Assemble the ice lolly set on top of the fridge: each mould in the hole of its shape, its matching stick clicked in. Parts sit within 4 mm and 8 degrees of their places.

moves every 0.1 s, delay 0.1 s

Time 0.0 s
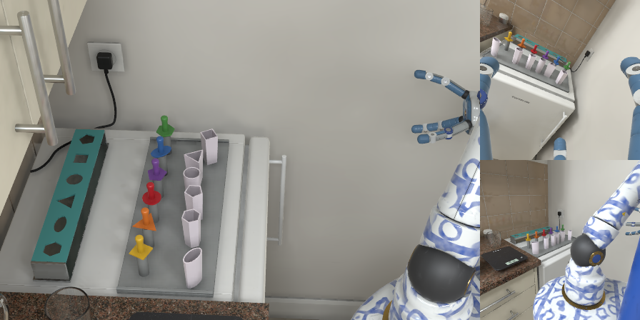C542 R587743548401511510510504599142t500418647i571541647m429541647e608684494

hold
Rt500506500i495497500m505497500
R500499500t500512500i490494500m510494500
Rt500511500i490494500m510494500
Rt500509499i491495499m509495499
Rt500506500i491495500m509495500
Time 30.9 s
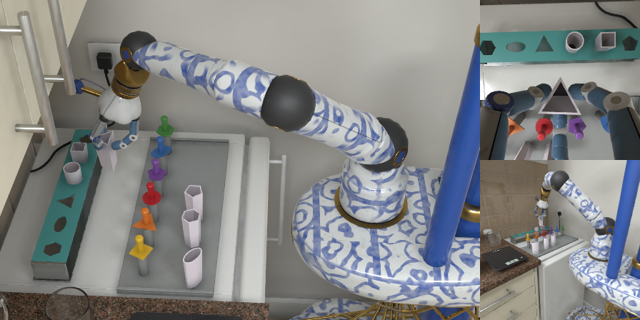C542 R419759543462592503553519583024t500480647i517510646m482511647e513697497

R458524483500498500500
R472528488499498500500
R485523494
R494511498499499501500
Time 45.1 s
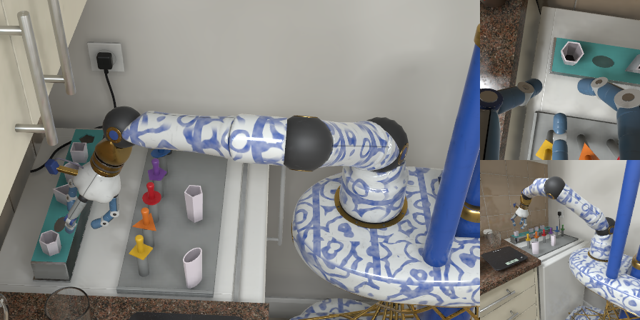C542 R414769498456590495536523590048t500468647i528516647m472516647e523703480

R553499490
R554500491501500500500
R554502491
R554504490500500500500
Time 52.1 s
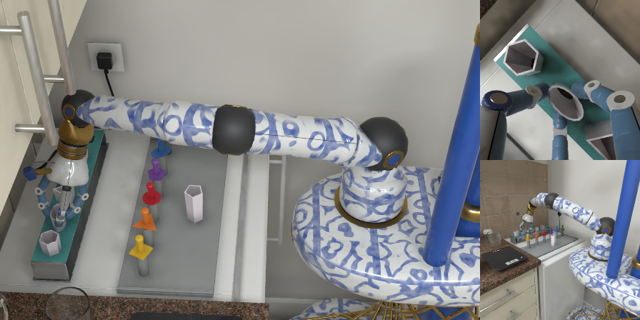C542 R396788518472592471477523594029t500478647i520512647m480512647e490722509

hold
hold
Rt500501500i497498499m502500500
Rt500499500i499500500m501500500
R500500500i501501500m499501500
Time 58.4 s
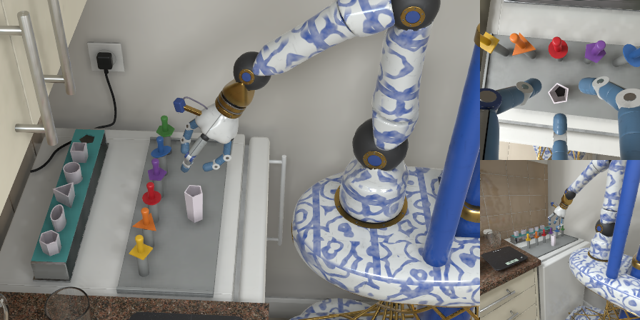C542 R468765537451587494539529587050t500467647i529516647m472516647e568668531

R499517498502498498500e486500507
R499514498502499498500e488500504
R500511498502499499500e491500502
R500506499
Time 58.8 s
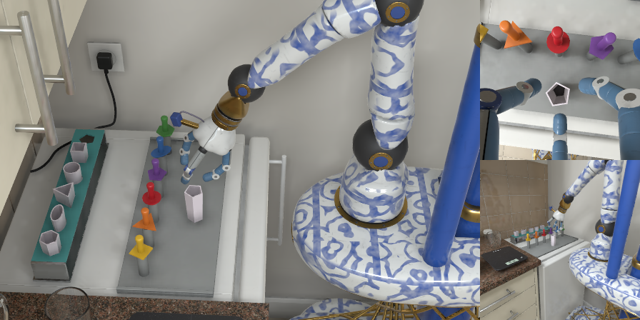C542 R467773536454589496539524589050t500467647i529516647m472516647e561668534

R500503500501500499500
hold
R500500500500500500500
hold
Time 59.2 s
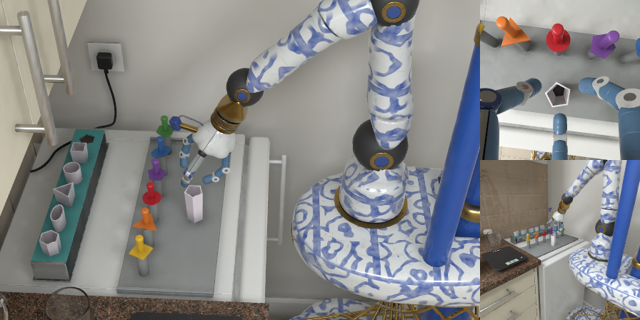C542 R467774536455589497539523589050t500467647i529516647m472516647e559668534

hold
R499508500
R499516500
R500524500
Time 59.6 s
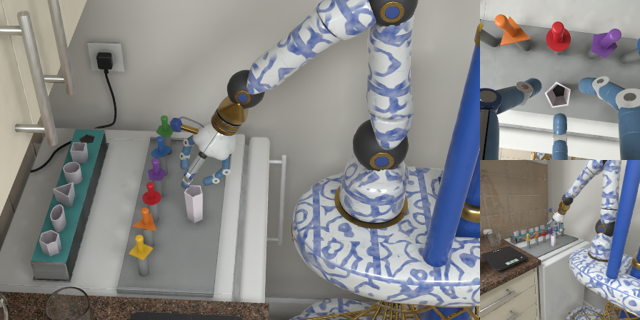C542 R467777536455589497539523589050t500467647i529516647m472516647e558668534

R501527500
R500524500
R500517500
R501509500
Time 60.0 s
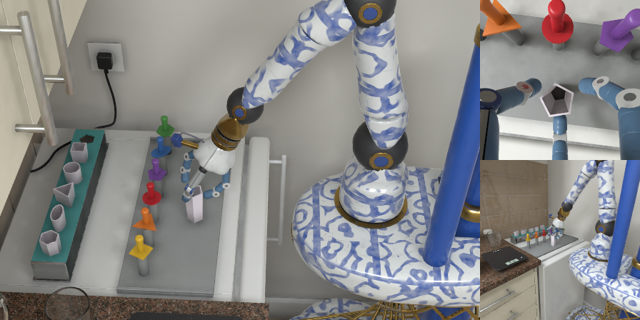C542 R467787536455589497539523589050t500467647i529516647m472516647e550669535

hold
hold
hold
Rt500506500i495497500m504497500
hold
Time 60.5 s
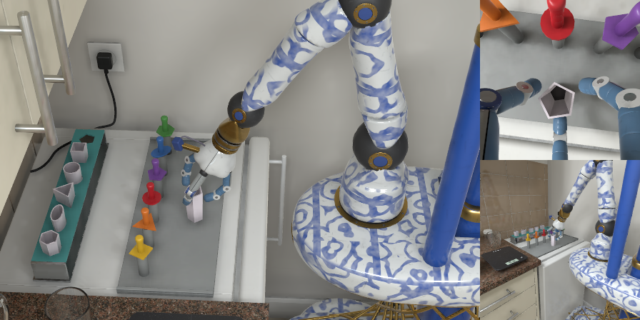C542 R467788536455589497539523589050t500467647i529516647m472516647e548670536

Rt500506500i495497500m504498500
Rt500506500i494497500m504498500
Rt500506500i494497500m504498500
Rt500501499i498499499m501500499
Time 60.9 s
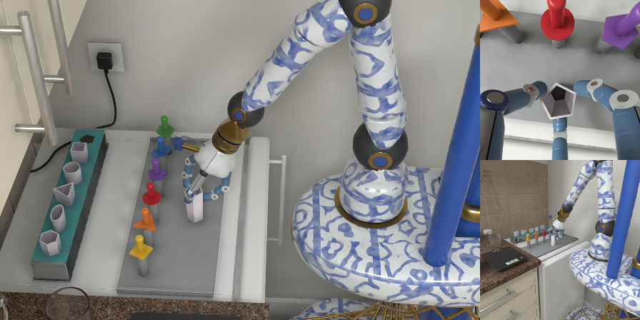C542 R467788536455589497539523589037t500475647i523513647m476514647e548670536

Rt500504498i494497497m505497498
Rt500505497i493496496m507496497
R499494500500501500500i494496498
R499484500
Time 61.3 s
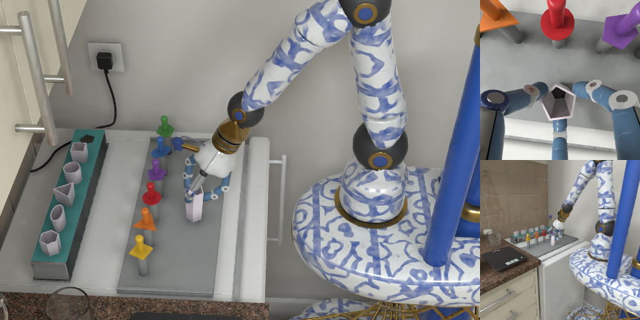C542 R467788536455589497539523589035t500476646i521512646m476514646e548670536

R498470501500502500500t500504499
R496456504500503499500i495497498
R490449509500504498500
R483449515500504498500
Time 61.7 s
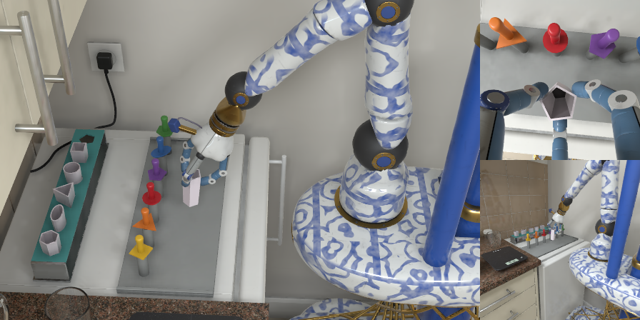C542 R466777536455589498541523588034t500476646i521512647m477514646e557668535

R474458522500504498500
R466469529500504499500
R460481533500504499500
R457490535500505499500
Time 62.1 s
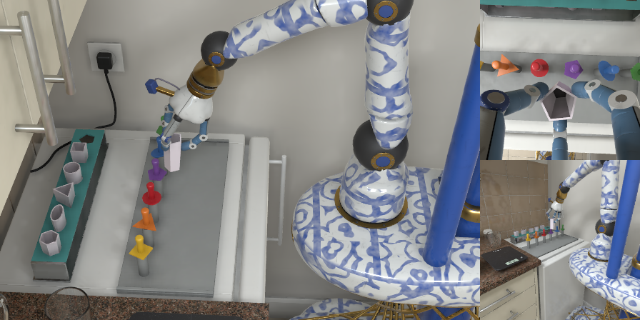C542 R454758547457590500547522585034t500476646i521512646m477514646e557668535

R457497537500504499500
R457501537500504500500
R457503538500504500500
R457504537501504500500i495499499m506495498
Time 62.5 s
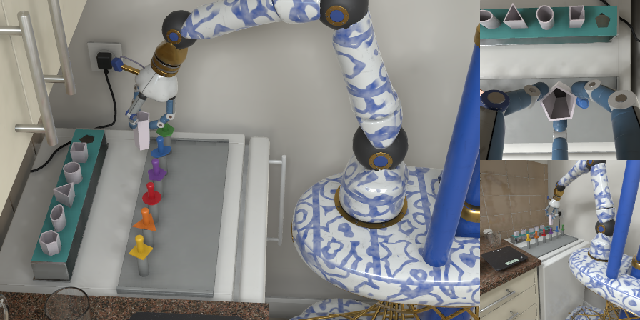C542 R439756560460591502552521583034t500476646i521512646m477514646e538672538

R456506537501504500500
R457508537500504500500
R458512537500504500500
R459517535500504500500
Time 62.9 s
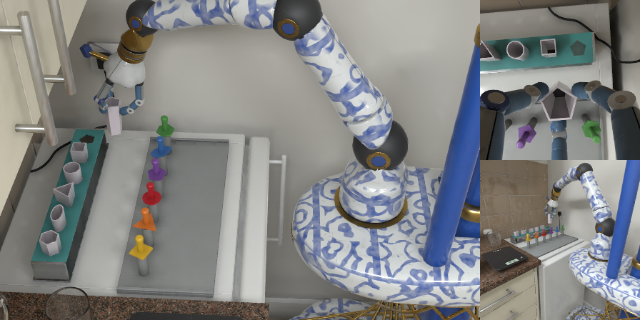C542 R418759578462592505558520579034t500477646i520512647m476513647e519682545

R465522528500504500500
R476526520501504500500i497498498m508497497
R487522511501503501500
hold
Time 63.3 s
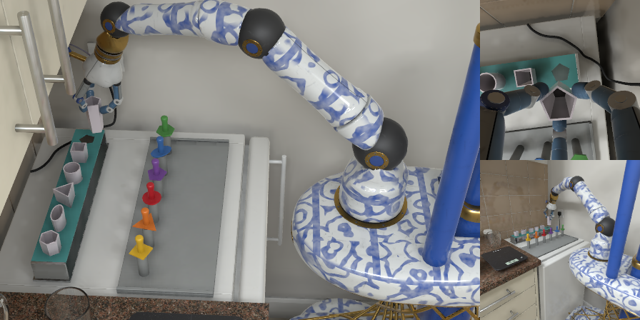C542 R406769588464593507563518576034t500477646i521512646m476514647e503697551

R499503500
hold
hold
hold
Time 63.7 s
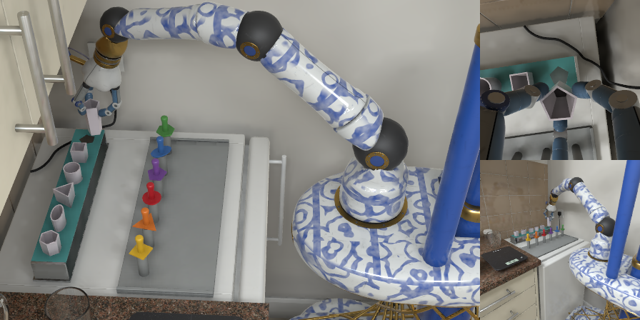C542 R405770589463593507563519575034t500477646i521512646m477514646e502699552

R491501502499498499500
R483504504498497499500
R483510504498497499500
R489513502498498499500
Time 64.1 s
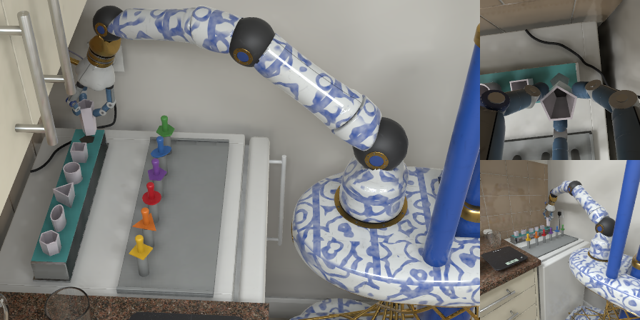C542 R401772590464593505561519577034t500477646i521512646m477514646e499703554

R494514501499499500500i496499499m507495497
R498516501
R500521500
R500525500
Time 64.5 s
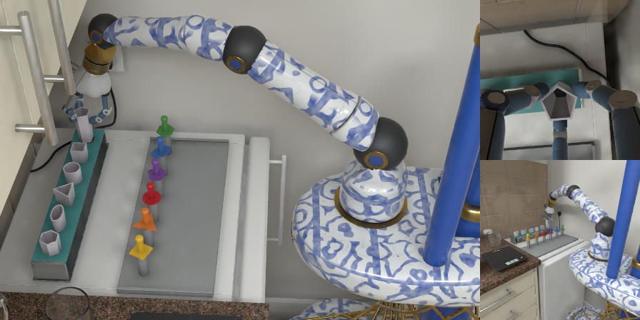C542 R399777590465594503560520577034t500477646i521512646m477514646e495710556

R500525500t500502500i497500500m505496498
R501520500
R501514500t500502499
R500509500
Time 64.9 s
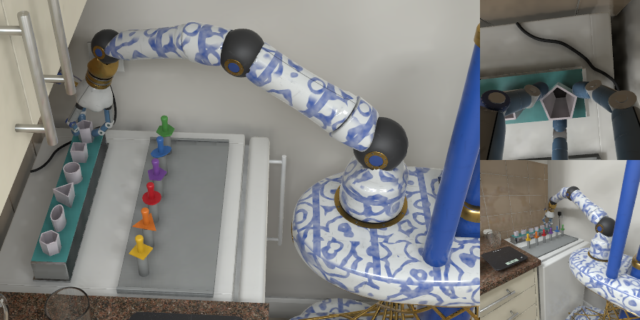C542 R399788590464593503560520577034t500476647i521513647m476513646e494712556

Ri497499499
hold
hold
Ri498499499m504497498
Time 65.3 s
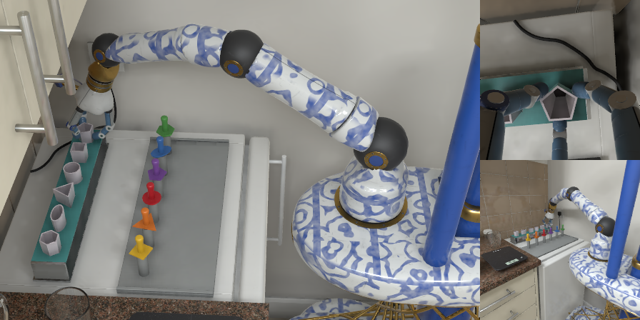C542 R399789590464593503560520577034t500476646i521513647m477513646e494712556

Rt500501500i499500500m502499500
Rt500499500i501500500m499500500
Rt500498500i501501500m499501500
Rt500498500i502501500m498501500
Rt500497500i503502500m498501500
Rt500494500i506503500m495503500
Rm497502500
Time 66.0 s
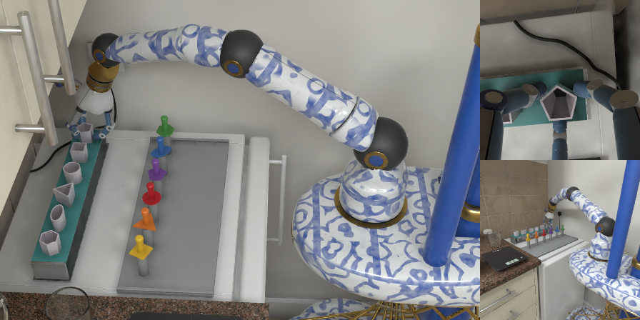C542 R399789590464593503560520577039t500474646i523514647m474515647e494712556

Rt500496500m499501500
hold
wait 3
R500499500
R500496500
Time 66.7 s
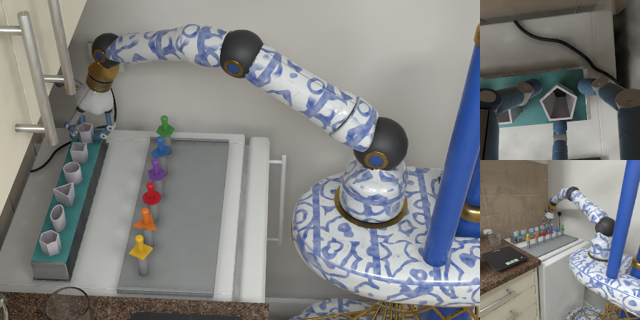C542 R399789590464593503560520577049t500468646i528516647m472516647e494712556

R500487500
R502477500
R508466500501500501500
R516460500501501503500
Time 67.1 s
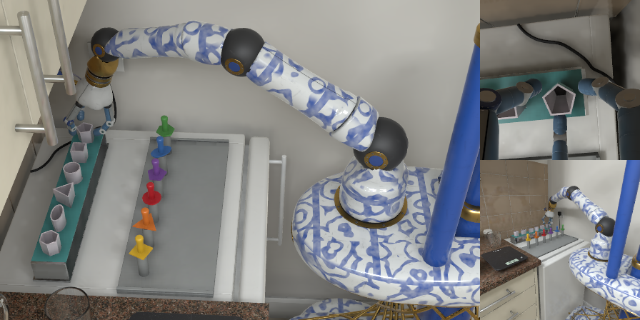C542 R399784590464593503560520577049t500468646i528516647m472516647e495710556

R529465499501502504500
R539474500501503504500
R546483500501503503500
R549489500502502503500
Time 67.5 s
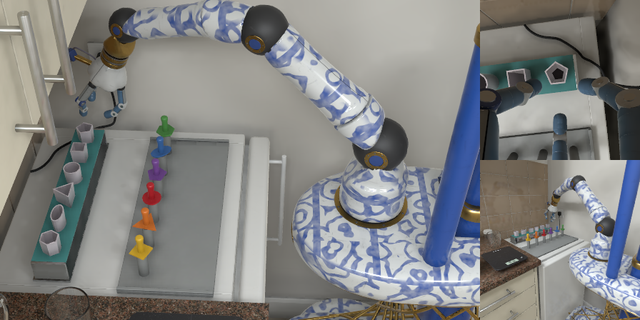C542 R407771590460591505561522576049t500468646i528516647m472516647e507694552

R551494499502502503500
R551497499501503503500
R551500500501503503500
R549504500501502503500
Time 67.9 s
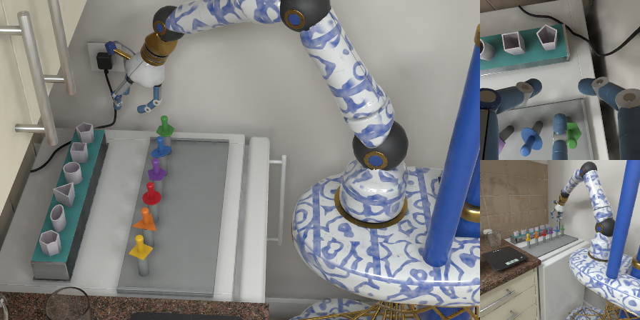C542 R430767590454588510562524574049t500468646i528516647m472516647e525679548

R540509500501502502500
R528512500501502502500
R514509501
R505504501
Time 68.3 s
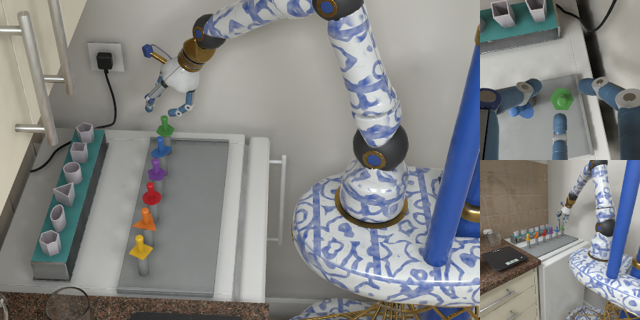C542 R446769590450586513563526573049t500468646i528516647m472516647e538673547

hold
hold
R500502500t500502500i497498500m503498500
R500505500500501500500t500508500i495497500m505497500
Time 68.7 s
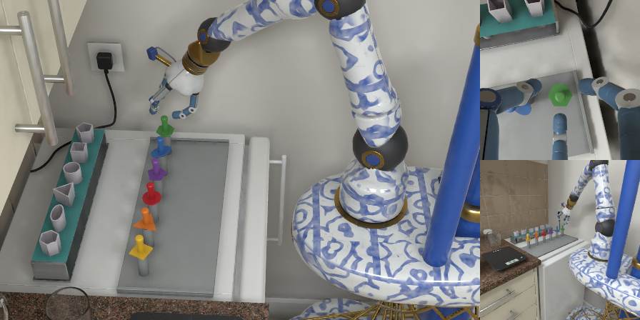C542 R448771590450585513563526573049t500468646i528516647m472516647e538673547

R500509500t500505500
R500513500t500505500i495497500m505497500
R500518500t500504500i495497500m505497500
R500521501t500503499i496498498m504497498
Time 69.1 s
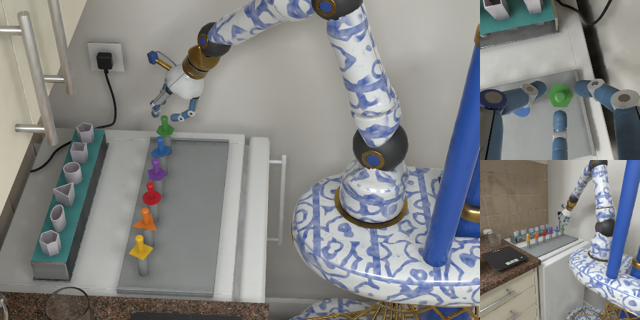C542 R448774590450586514564526572038t500474646i524514647m476514647e536674548

R500519500t500501500i498499500m502499500
R501514500t500502500i497498499m503498499
R500507500t500504499i495497498m505497498
Rt500501500i499500500m501500500
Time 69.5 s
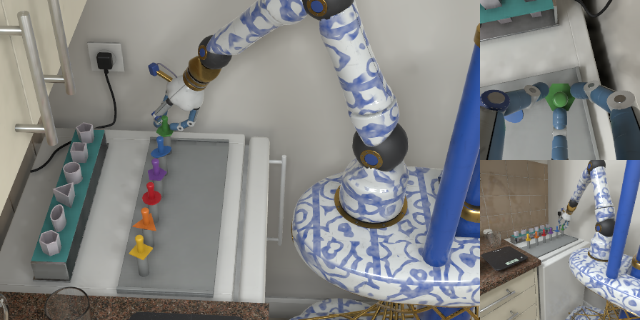C542 R448782590450586514564526572030t500477646i520511646m480511646e533676551

R500500500i502501501m498501501
Rt500498501
Rt500501501i499500501m501500501
Rt500504500i497498500m503498500
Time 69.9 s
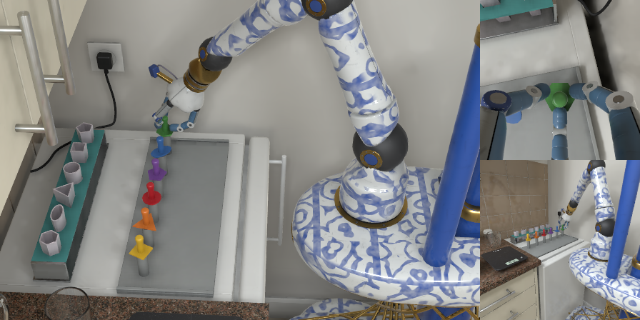C542 R448783590450586514564526572028t500478646i519511646m481511646e533676551

Rt500505500i496498500m504498500
Rt500505500i496497500m504498500
Rt500505500i496498500m504498500
Rt500505500i496498500m504498500
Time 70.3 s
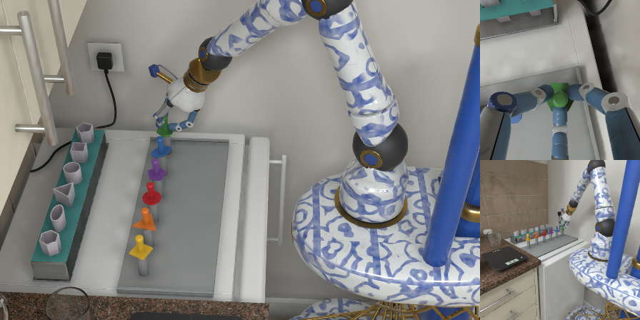C542 R448783590450586514564526572019t500483647i515509647m485509646e533676551

Rt500505500i496498500m504497500
Rt500502499i498499499m502499499
Rt500505497i493495496m507496496
Rt500509494i488493492m512493492
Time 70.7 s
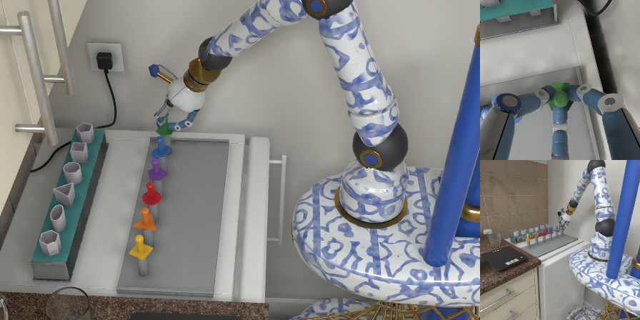C542 R448783590450586514564526572013t500486647i513508647m487508647e533676551

R500498500t500511494i487492492m513492492
R500489500t500510495
R499478500
R498463498
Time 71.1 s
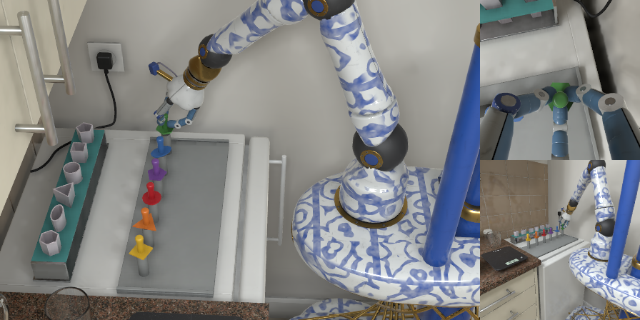C542 R448780590450586514564526572011t500487646i512507646m488507646e534675550

R495454492500499500500
R487461477500498499500
R479476462500497499500
R474487453500497499500
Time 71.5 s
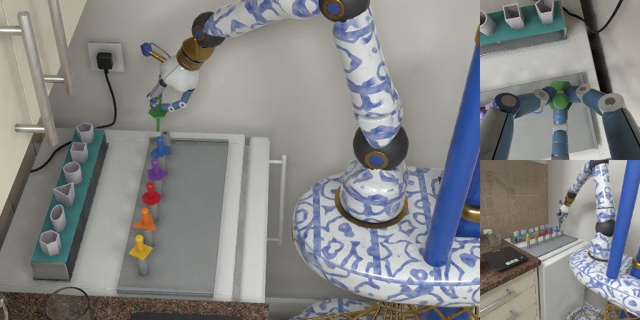C542 R445764584451586512563526573010t500487646i512507646m489507646e539672544

R474491451500497499500t500506497i492496496m507495496
R473494450499496499500
R473496450499496498500
R473497450500496499500t500507497i492495496
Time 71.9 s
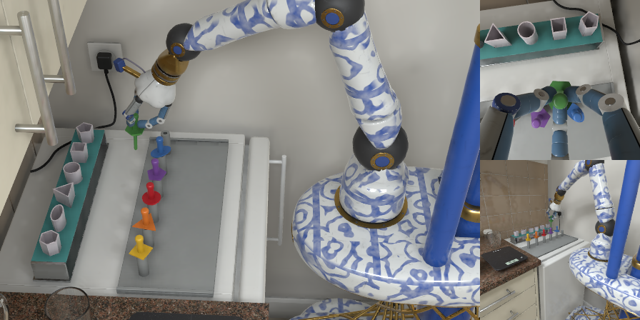C542 R433761563452587509560525576011t500487646i512507646m488507646e536673538

R474497450500496499500
R474498450500497499500e482508488
R473499451499497499500
R473499450499496499500
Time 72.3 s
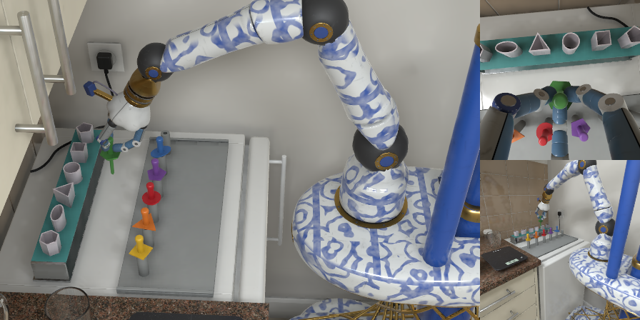C542 R422760541453588507556523579011t500487646i512507646m488507646e529676532

R473499449500496499500
R474500450500496499500
R474500451499496500500
R473500451499496500500
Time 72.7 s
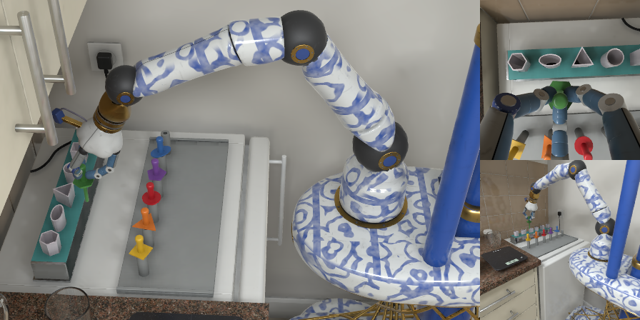C542 R411760520455589504553522582011t500487646i512507646m488507646e519682524

R474500452500497499500
R481500464500497499500t500509496i490493495m509495495
R489500479t500510495i489493494m511494494
R495499492t500508496i491493495m509495495
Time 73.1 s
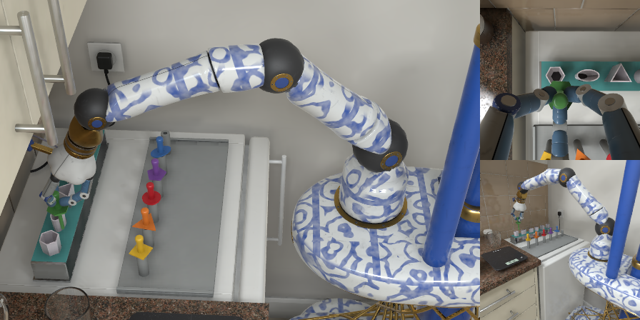C542 R403760504457590503550521584010t500487646i512507646m488507646e509691517

R498499497t500507497i493494496m507495497
hold
Rm507495496
R499500501
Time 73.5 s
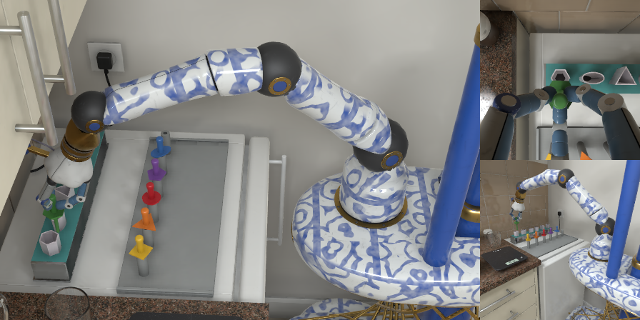C542 R401760501456590502549522584011t500487646i512506646m488507646e508692516

R491504501499498499500
R484509502499497498500
R483518502
R488525500500498499500
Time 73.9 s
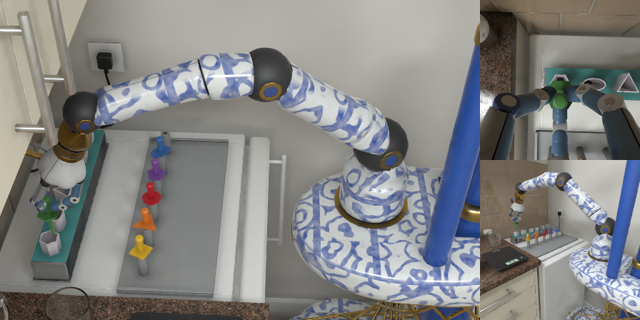C542 R397763502458591500547522585011t500487646i512506646m489506646e504696516

R495530500
R498531500
R500525500
R500515500
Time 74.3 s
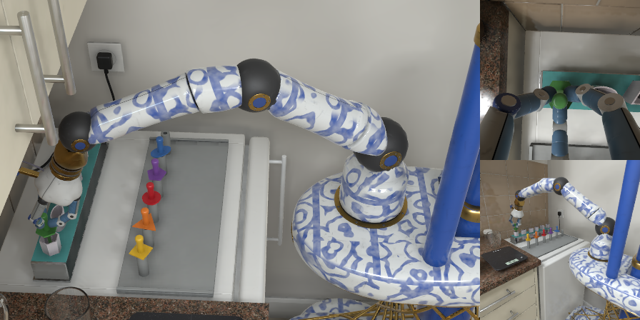C542 R395775502459591500546521586011t500487646i512506646m489506646e500701516

R501510501
R501508500
R500508500
R500508500
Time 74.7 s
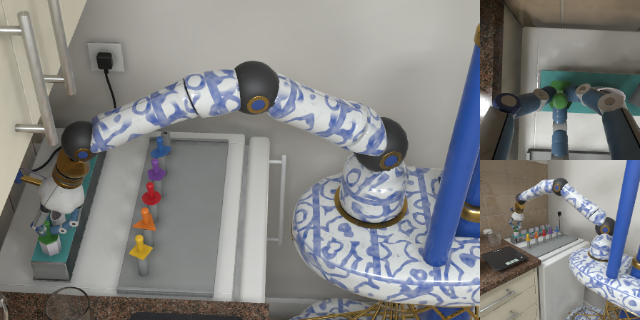C542 R395779502458591500546522586011t500487646i512506646m489506646e499702516

hold
Rt500509495i490494494m508495495
R500505500t500510495i489494494m509494495
Rt500511494i488493493m510494494
R500504500t500508496i491495495m507495496
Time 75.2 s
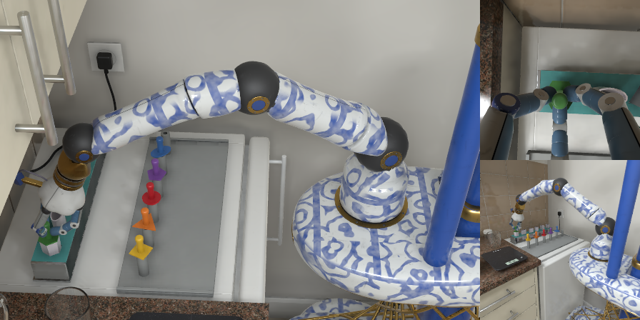C542 R395780502458591500546522586010t500487646i512506645m489506645e499702515

R500502500t500503499i497498499m502498499
R500499500t500499500i501500500m499500500
R499498500t500499500i501501500m499501500
R499498500t500498500i501501500m498501500
R500497501t500498500i502501500m498501500
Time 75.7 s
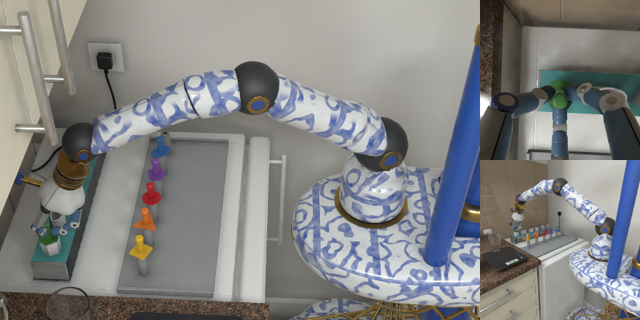C542 R395780502458591500546522586013t500485646i514507646m488507646e499703515

R501494501t500495500i504502500m496502500
R501487500i504502500m496502500
R501479499i503502501m496502501
R509472499500496500500
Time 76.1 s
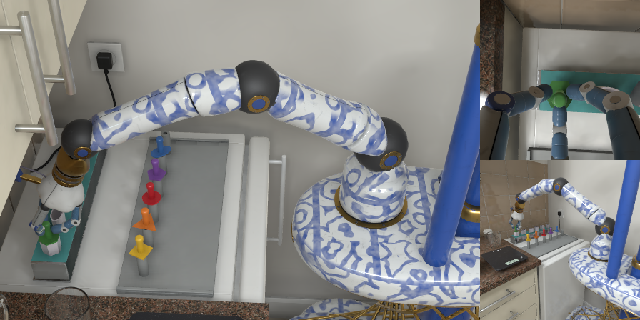C542 R395777502458591500546522586021t500480646i517509646m484509646e500702516

R519470498499491501500t500499500
R532478497499486502500i500501500m499501500
R541489496499483503500
R545497495499482502500
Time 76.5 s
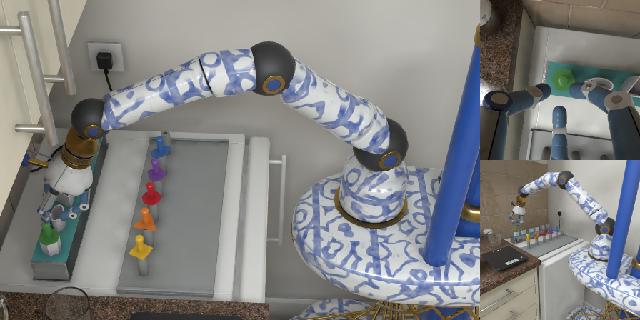C542 R402766501457590494535523591025t500479646i518510647m482510646e508692519

R546500495499481502500
R546502495499481502500
R547503495499481502500
R546504495499481501500
